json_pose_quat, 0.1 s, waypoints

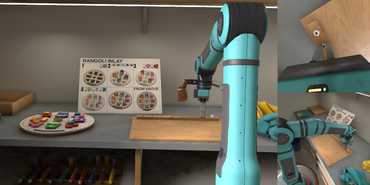R 621 222 35, 0 0 -100, -99 -17 0, 15. Camera -779 -64 404, 90 39 -19, 40 -92 2
{"arm": {"position": [0.621, 0.222, 0.035], "rotation": [0.001, 0.765, -0.644, -0.001], "gripper": 0.015}}

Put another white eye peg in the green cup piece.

{"arm": {"position": [0.621, 0.222, 0.045], "gripper": 0.013}}
